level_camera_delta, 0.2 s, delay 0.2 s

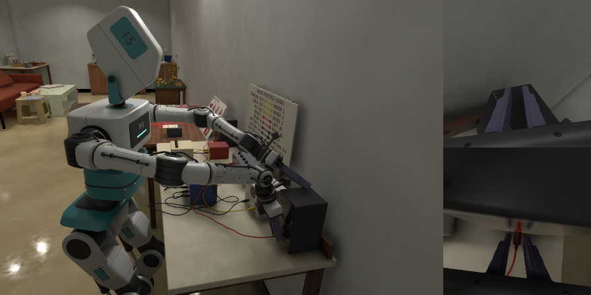R 227 649 816, 32 95 8, 24 0 -97, 26. L 323 471 869, 79 42 -44, -19 -51 -84, 22. Base. Camera 696, 1 36 93, 100 -4 0

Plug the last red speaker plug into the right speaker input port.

R495489500500500501500 L500497500501500503501 B500500500
